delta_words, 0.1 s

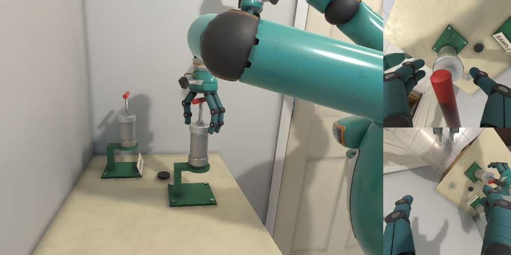R 179 -57 813, 0 100 0, -63 0 -77, 126, tips 0 -75 146, 12 74 147, -12 74 147. L 32 174 660, 0 100 1, -69 -1 72, 84, tips 0 52 145, 12 -49 147, -12 -50 147. Base. Camera 400, 1 27 96, 100 -4 0

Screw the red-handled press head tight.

R right 0 L right 3 up 32 near 2t500500500i500500501m500500500
